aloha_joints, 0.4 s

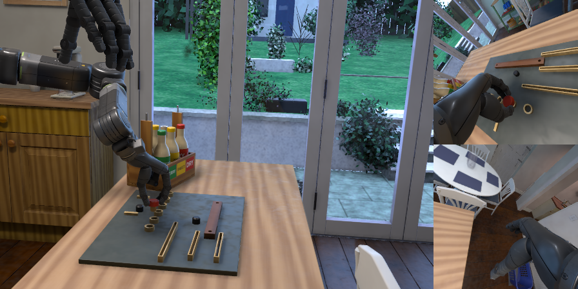R joints 114 38 -80 70 -110 95 -132, 595 -290 459, 0 0 -100, 94 -34 0, 96, tips 15 -12 123, 21 106 124, 4 106 125, -13 107 122, -28 104 102. L joints 83 30 -101 95 48 -93 118, 521 177 82, 0 0 -100, -67 -74 0, 22, tips 15 -27 124, 24 -64 125, 6 -64 126, -10 -42 57, -22 -41 51. Torso joints 323. Base. Camera 898 -899 494, -19 96 -23, 98 21 4
[1.445, 0.527, -1.765, 1.660, 0.841, -1.615, 2.067, 0.23, 0.015, -0.027, 0.124, 0.024, -0.064, 0.125, 0.006, -0.064, 0.126, -0.010, -0.042, 0.057, -0.022, -0.041, 0.051, 1.984, 0.660, -1.393, 1.227, -1.927, 1.658, -2.311, 1.00, 0.015, -0.012, 0.123, 0.021, 0.106, 0.124, 0.004, 0.106, 0.125, -0.013, 0.107, 0.122, -0.028, 0.104, 0.102, 0.323, 0.000, 0.000, 0.000]

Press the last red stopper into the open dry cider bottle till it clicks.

[1.520, 0.753, -1.734, 1.744, 0.902, -1.656, 2.042, 0.07, 0.016, -0.041, 0.121, 0.023, -0.058, 0.124, 0.006, -0.056, 0.123, -0.011, -0.043, 0.056, -0.021, -0.041, 0.051, 1.983, 0.660, -1.393, 1.227, -1.928, 1.657, -2.311, 1.00, 0.015, -0.012, 0.123, 0.021, 0.106, 0.124, 0.004, 0.106, 0.125, -0.013, 0.107, 0.122, -0.028, 0.104, 0.102, 0.324, 0.000, 0.000, 0.000]
